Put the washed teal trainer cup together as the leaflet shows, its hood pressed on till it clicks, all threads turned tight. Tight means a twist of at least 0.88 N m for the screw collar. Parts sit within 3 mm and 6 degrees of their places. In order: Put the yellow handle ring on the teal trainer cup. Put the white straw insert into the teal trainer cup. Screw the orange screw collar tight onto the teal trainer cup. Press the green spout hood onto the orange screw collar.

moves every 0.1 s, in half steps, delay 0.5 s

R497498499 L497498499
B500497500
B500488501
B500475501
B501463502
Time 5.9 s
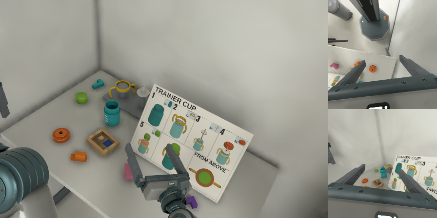C544 R511678388466507594590530531128e488701259 L382677413500600500404500527128e345534403

B501454502
B501448503
B501444503
B501443503
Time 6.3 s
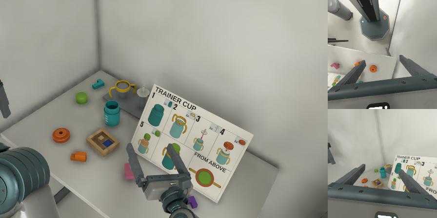C544 R513677388466507594591529531128e490701258 L384677413500600500404501526128e347534403

B501446503
B501451503
B501459502
L493500499 B501469502
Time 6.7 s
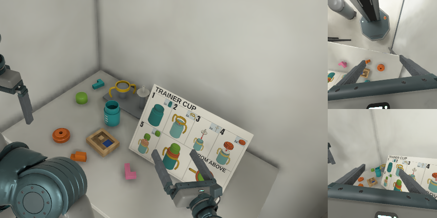C544 R534678383465507594590530531128e509701254 L405677408500600500403500526128e364534398

B500480501
hold
hold
hold
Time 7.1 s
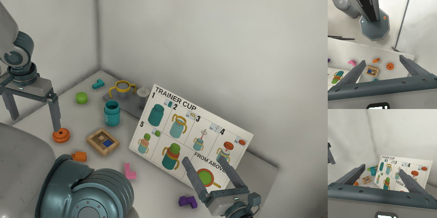C544 R555678379464507593590530532128e532701250 L426677402500600500403500525128e386534392

hold
hold
hold
hold
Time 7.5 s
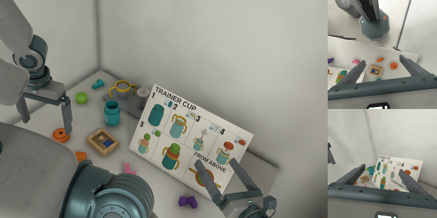C544 R561678378464507593590530533128e541701248 L432677401500600500403500525128e394534390

hold
hold
hold
hold
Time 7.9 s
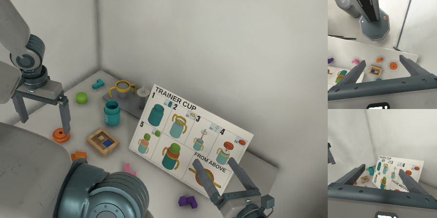C544 R561678378464507593590530532128e541701248 L432677401500600500403500525128e395534390

hold
R499496498 L499498498
R497486499e500490500 L496488497e500490500
R496470497e500472500 L496472497e500474500
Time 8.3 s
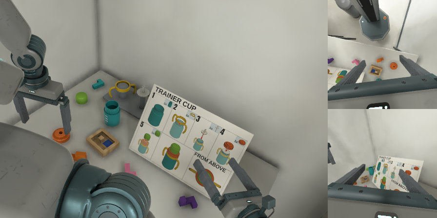C544 R561678378464507593590530532128e541701248 L432677401500600500403500525128e395534390

R495452498e503456501 L495452498e496456500
R496438497e504444500 L496438497e490446499
R497434499e507442501 L497434499e490444499
R499436498e504442500 L497438499e493444499
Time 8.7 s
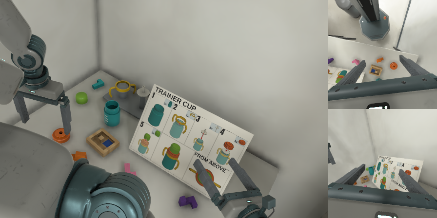C544 R561678378464507593590530532128e541701248 L432677401500600500403500525128e395534390

R497442499e503446501 L497442499e498446501
R497448499e496448502 L497450499e508448502
R496462497e492458502 L497464499e519456506
hold
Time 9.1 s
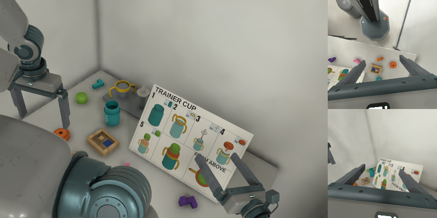C544 R561670378464507593590530532128e542695248 L432669401500600500403500525128e394528390

hold
hold
hold
L509504513501492497464e501510518
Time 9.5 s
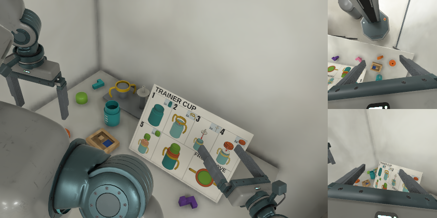C544 R561661378464507593590530532128e542685248 L432660401500600500403500525128e393519390

L524514532501484493500e504520537
R497498499 L547526561501474488500e502540567
L563536582501466486500e501554586
L573542597502458483500e501566595
L576544602502456483500e504570591
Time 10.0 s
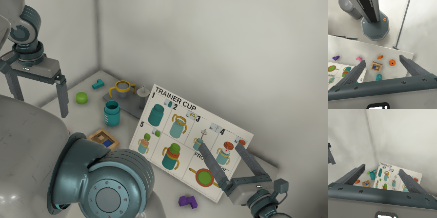C544 R561659378464507593590530532128e541682248 L432659401500600500403500525128e395516391

L577544604503454480500e511570583
L579544603503454480500e516570576
L579542603503454480500e521570568
L580542605504456482500e526572561
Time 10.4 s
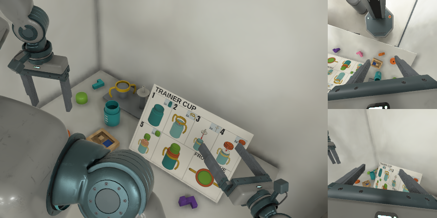C544 R561659378464507593590530532128e541682248 L439663409505600500401505512092e395521399

L579542607504456482500e530572554
L579544607503454480500e536572549
L578544606503454480500e538572545
L576542607503454480500e543574541
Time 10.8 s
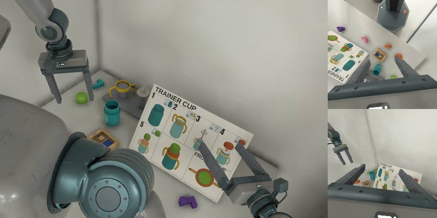C544 R561659378464507593590530532128e541682248 L452670426514599503402514487092e395533415

L576542607506456481500e543576538
L578542606506454481500e537584539
L578542606503454480500e528596544
L579542607503454480500e520610546
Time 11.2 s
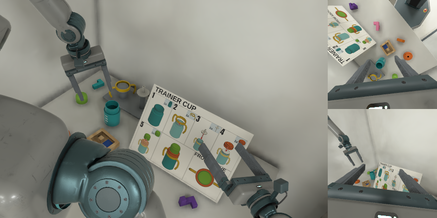C544 R561659378464507593590530532128e541682248 L465678444522597508410524462092e399546425

L577540608503456480500e515618544
L573540606504456482500e515626540
L560532590505462484500e514612531
L547524570504470486500e513592520
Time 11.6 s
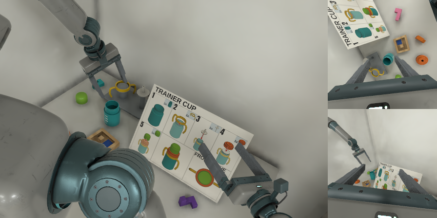C544 R561659378464507593590530532128e541682248 L479686462529594516426532441092e405559432

L527512542504482491500e510556510
hold
hold
hold
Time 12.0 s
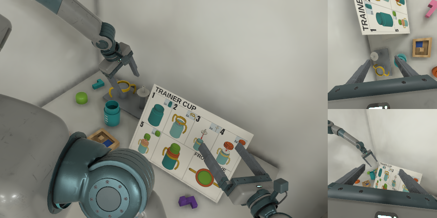C544 R561659378464507593590530532128e541682248 L492693479533591524447539425092e407578440

hold
hold
hold
hold
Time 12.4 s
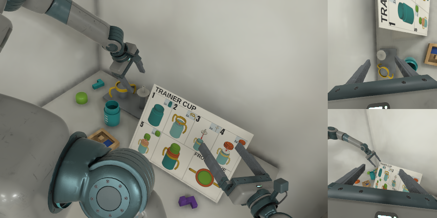C544 R561659378464507593590530532128e541682248 L498697489534589530460543419092e409589443

L496496497
L496494497
hold
hold
L496498497
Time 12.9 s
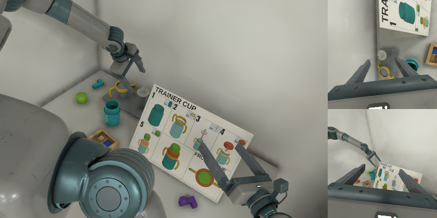C544 R561659378464507593590530532128e541682248 L498697489534589530460543419092e409589443

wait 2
Le494516506
Le475536513
Le461562521
Le455576522
Le460580519
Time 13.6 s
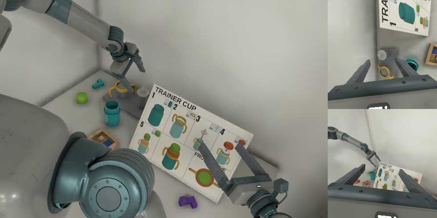C544 R561659378464507593590530532128e541682248 L498696489534589530460543419092e408589443

L497498499e463586516
Le465586512
Le467590506
Le474590503
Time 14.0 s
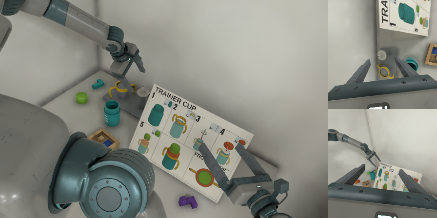C544 R561659378464507593590530532128e541682248 L498696488534589530460543419092e405593444

Le478594498
L497498499e485592494
Le490592490
Le497592486
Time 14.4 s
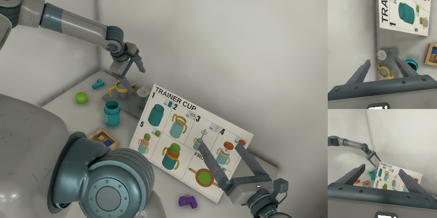C544 R561659378464507593590530532128e541682248 L498696489534589530459543419092e397610448

Le501592481
Le508590477
Le513588474
Le518586470
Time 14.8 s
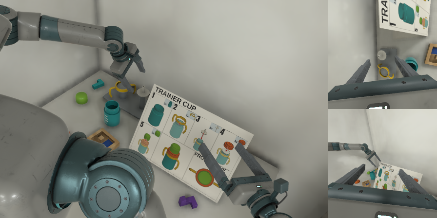C544 R561659378464507593590530532128e541682248 L498696489534589530460543419092e394621448

Le523584467
Le530582463
Le535578460
Le538574457
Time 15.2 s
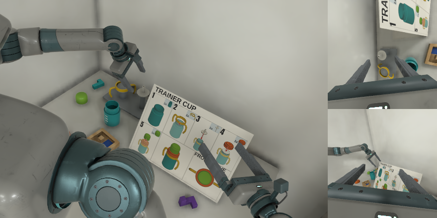C544 R561659378464507593590530532128e541682248 L498696489534589530460543419092e393636445

Le543570454
Le547566452
Le553560451
Le549548455
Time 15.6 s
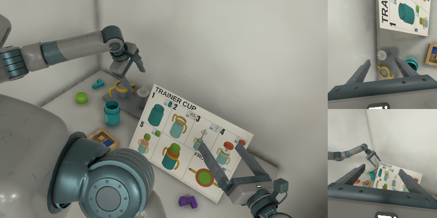C544 R561659378464507593590530532128e541682248 L498696489535589530460543419092e397654438

hold
hold
hold
hold
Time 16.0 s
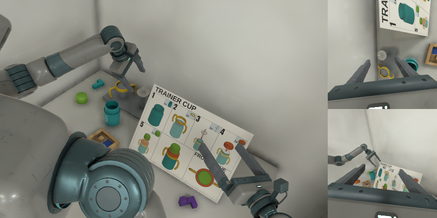C544 R561659378464507593590530532128e541682248 L498696489535589530460543419092e402662433

R484496516498496496470 L493502504497494495500
R469496535498490492500 L490506510494490489500
R447494565498482488500 L484516520490484481500
R430496586496476484500 L479522528488480474500
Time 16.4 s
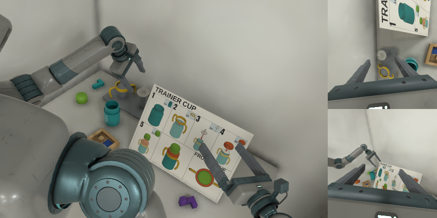C544 R561659378464507593590530532128e541682248 L498696489534589530460543419092e408669427

R418494601494472481500 L474526532486476469500
R414494606493470479500 L473526535485474467500
R414494606493470479500 L473526535485474467500
R415494603493470479500 L473524535485476467500
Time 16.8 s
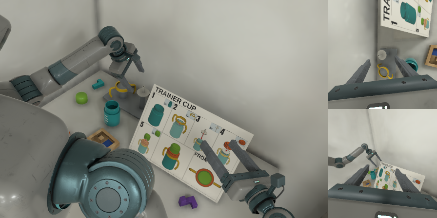C544 R557659383460509591589527536098e546681251 L497697490537588530466543416092e407670426

R420496596494472481500e607444631 L474524532486476469500
R428494589494474481500e599432628 L475520529486478471500
R435496581495476482500e581436624 L476520527488480474500
R441496575495478482500e564446622 L478516526489482476500
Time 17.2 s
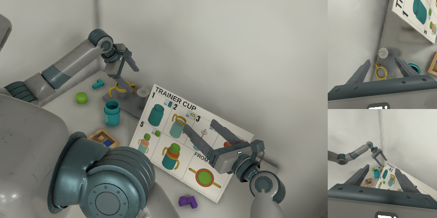C544 R544658401447517583584519550098e566675266 L493702496548583528485539409092e402676423

R442496570496480484500e538476625 L480518522489482476500
R443496572496480484500e507516639 L479516525489482476500
R439494576496478484500e478552657 L479518525489480476500
R436494583494476485500e462556673 L477518529488480474500
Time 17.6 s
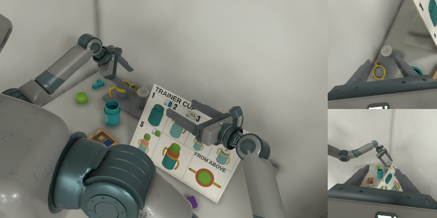C544 R532658417436526573577512563098e583665287 L490706502558576528503532405092e399681420

R427494592495474482500e459536684 L476520531487478473500
R422494599494472481500e459508688 L473522535486476469500
R418494601495472478500e455488690 L472524536485474467500
R419494603495470478500 L472522536485474467500
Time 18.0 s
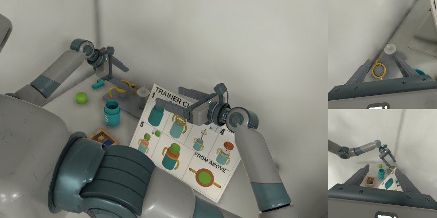C544 R524658428431533565570508571098e587663302 L487709505564571529515525404092e397683418

R419494603494470476500 L475520529486478474500
R420492600493472479500 L480514522490484481500
R431492587494476481500 L487506514495490487500
R446494568496482484500
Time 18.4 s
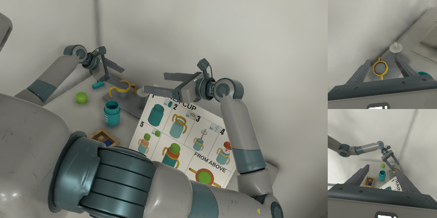C544 R511657446425543551557504582098e580669339 L483714512572561533533512406092e396687415

R466496539499488489500
R484496516
hold
hold
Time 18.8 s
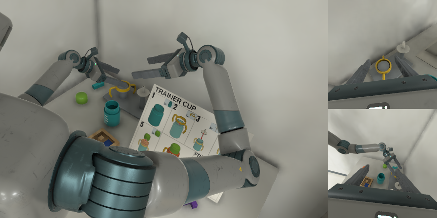C544 R498657463424554536543501590098e570663368 L480717517576554536543500410092e395688413

hold
hold
hold
hold
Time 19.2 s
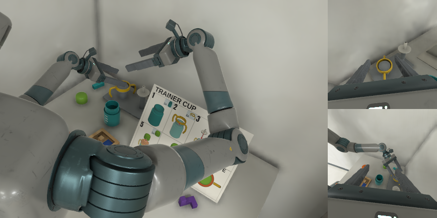C544 R494656468424557531538500593098e566659375 L479717517576553537544500410092e395689413

R495498496
R495496496
L496498497
hold
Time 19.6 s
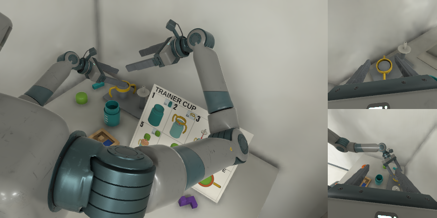C544 R494656468424557531538500593098e566659376 L480717517576553537544500410092e395689413

hold
hold
L504512500
L512528501
L520542503
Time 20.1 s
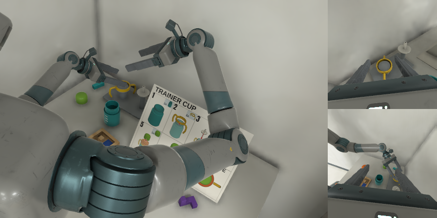C544 R494656468424557531538500592098e566659376 L479717517576553537544500410092e395689413

L520546503498502501500
L518542504
L514534504
R496498497 L507520501
L502508499
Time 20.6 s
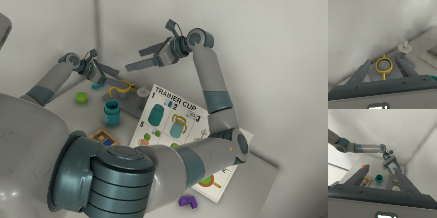C544 R494656468424557531538500592098e566659376 L481720517576553537544500410092e396689413

hold
hold
hold
L498496496502500499460
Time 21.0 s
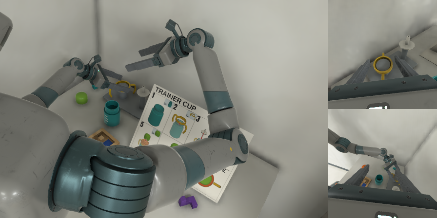C544 R494656468424557531538500592098e566659376 L484727518576554536543499410092e400686415

L498496496502500499460
L498498496500500500460
L496498497500500500490
L497486499500500500490
L497466499500500500490
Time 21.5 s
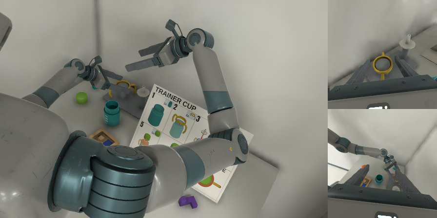C544 R494656468424557531538500592098e566659376 L484728518576554536543499410089e400686415

L497434499
L498402496499500503500
L495380491
L494370481498500505500e487484518
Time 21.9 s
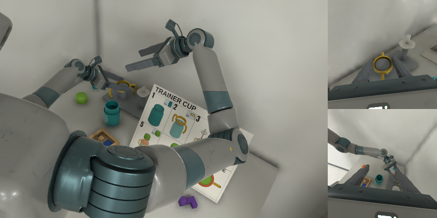C544 R494656468424557531538500592098e566659376 L484728518576554536543499410070e400686415

L491388455497500506500
L486420419497500506500
L482456387497500506500
L479482368497502506500
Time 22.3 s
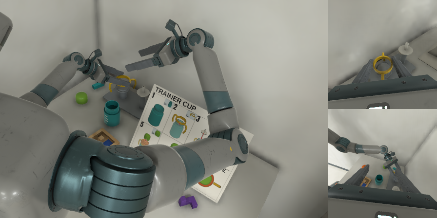C544 R494656468424557531538500593098e566659376 L484717518576554536543500410070e400686415

L477498362497502506500
L476514363495502507500e470560428
L480540379495502507500e470554428
L484572408494502506500e473546433
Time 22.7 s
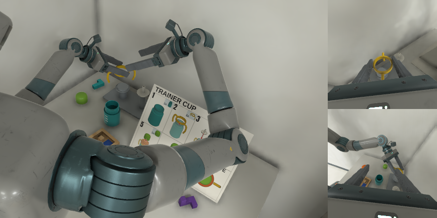C544 R494656468424557531538500593098e566659375 L483700510573558536544500410070e397687415

L490590439494502506500e481536444
L494588467e488524461
L497566486497500504500
hold
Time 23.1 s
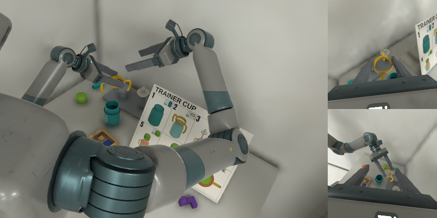C544 R494656468424557531538500593098e566659376 L479700488571561535544501410070e392698402

L496516497
hold
hold
hold
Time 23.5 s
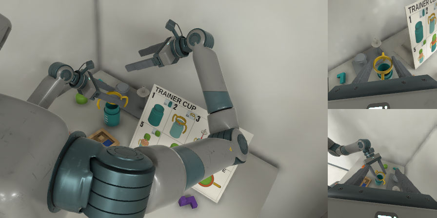C544 R494656468424557531538500593098e566659376 L478715479569564533543499410070e388705391

L497504499
L497510499501500502500
L495514498
L494512497
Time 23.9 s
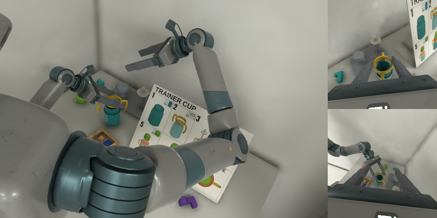C544 R494656468424557531538500593098e566659376 L478717479569565533544499410070e388706390

L490508494
L489504492502500499500
L490502494503500496500
L493502495503500494500
L495502498506500490500
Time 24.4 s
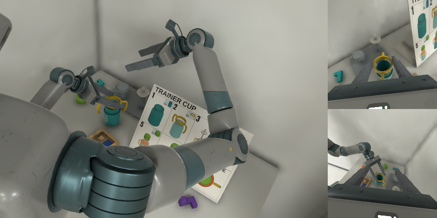C544 R494656468424557531538500592098e566659376 L477719479568565533544500410070e388706390

L496502497507500487500
L498506496508500485500
L498510496507500483500
L497514499506500485500
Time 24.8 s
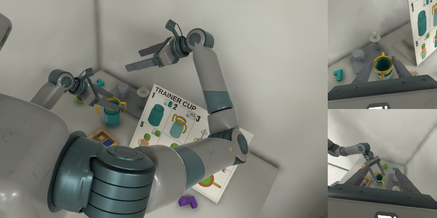C544 R494656468424557531538500593098e566659376 L476720478568565534544501410070e387707388

L497518499
L497524499
L499522498
L499516498
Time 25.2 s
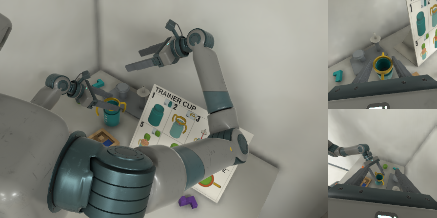C544 R494656468424557531538500592098e566659376 L476721478573558536544500410070e384709384

hold
hold
hold
L497498499501500502522
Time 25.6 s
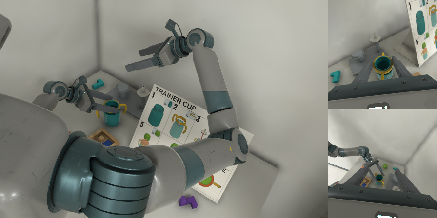C544 R494656468424557531538500592098e566659376 L476724478576554537544500410070e384710381

hold
hold
hold
L498488496
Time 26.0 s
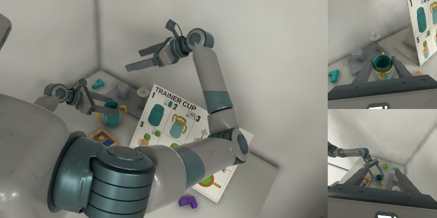C544 R494656468424557531538500593098e566659376 L476726478576554537544500410070e384710381

L498472496
L507450505499502498500
L523434522499506498500e518474554
L548430542500510500500e532460580
L569444560500516500500
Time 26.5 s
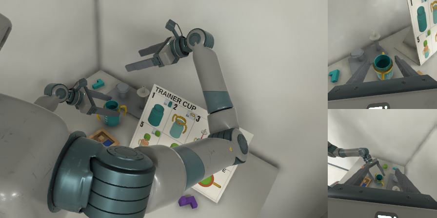C544 R494656468424557531538500592098e566659376 L476726478575554537544501410092e384710381

L585456572500518500500
L589464577501520497500
L583468569502518499500
L564474554502514499500
